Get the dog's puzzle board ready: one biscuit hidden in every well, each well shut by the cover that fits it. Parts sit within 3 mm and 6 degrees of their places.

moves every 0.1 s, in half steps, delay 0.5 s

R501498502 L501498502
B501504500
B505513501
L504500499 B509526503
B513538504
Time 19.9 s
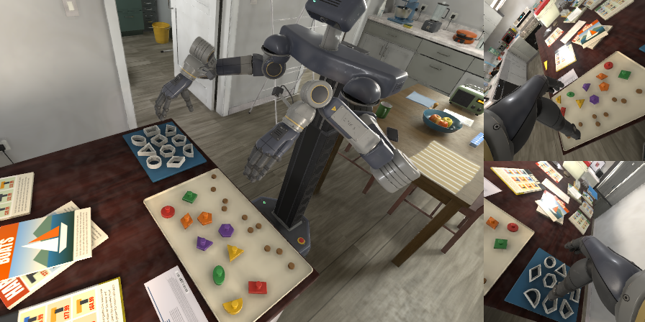C542 R453640462500600500420500440096t515488623i521606624m504606625r487607622l472604602e472630545 L526628389500600500580500560096t515512623i521394624m504394625r487393622l472396602e612613379

B516548504
R508498491 B518554505
B518556505
B518555505
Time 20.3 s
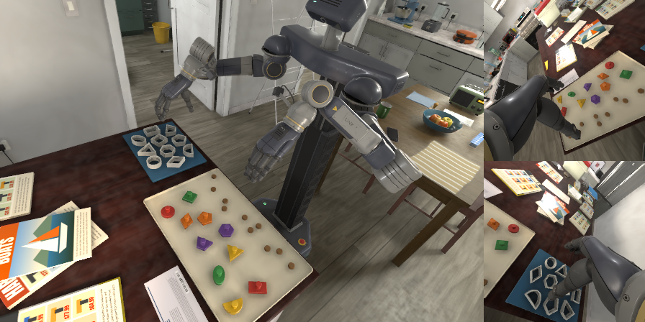C542 R453640460500600499420500440096t515488623i521606624m504606625r487607622l472604602e472630542 L527627386500600499580500560096t515512623i521394624m504394625r487393622l472396602e613613376

B517552505
B515545504
B512535503
B508524502
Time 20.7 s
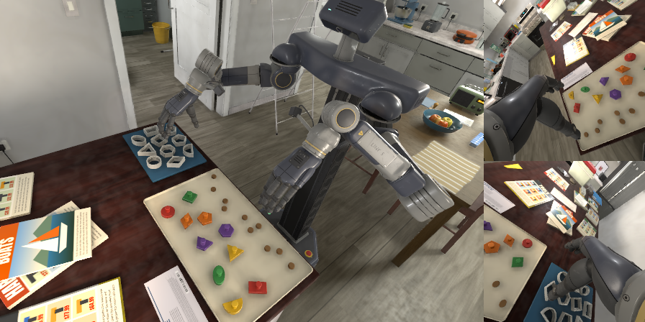C542 R462640434500600500421500439096t515488623i521606624m504606625r487607622l472604602e479630520 L537628361500600500579500561096t515512623i521394624m504394625r487393622l472396602e622614357

B504512502
hold
hold
hold
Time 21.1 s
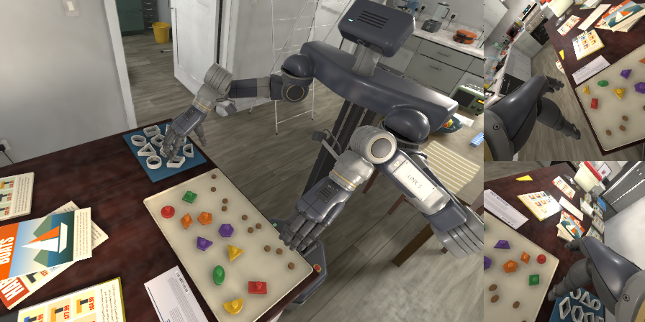C542 R471640408500600501422500438096t515488623i521606624m504606625r487607622l472604602e488630492 L548628336500600501578500562096t515512623i521394624m504394625r487393622l472396602e633613331

hold
hold
hold
hold
